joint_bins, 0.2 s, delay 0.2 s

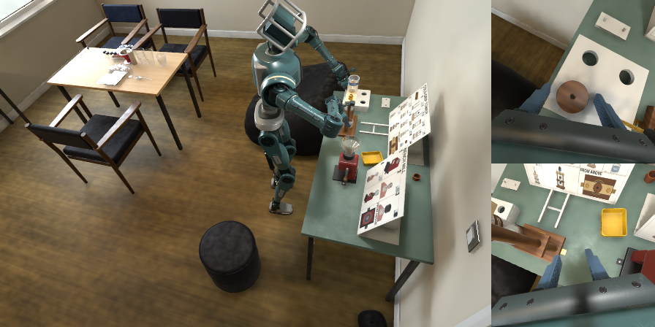R joints 80 41 -110 124 38 -64 -101, 418 -98 943, 46 17 -87, 34 -94 0, 45. L joints 62 59 -106 86 37 -31 -112, 507 373 804, 51 2 -86, 5 -100 0, 82. Torso joints 492. Base. Camera 149 -1460 2224, -17 63 -76, 99 11 -13

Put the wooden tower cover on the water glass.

128 128 128 128 128 128 128 105 128 128 128 128 128 128 128 97 128 128 128 128
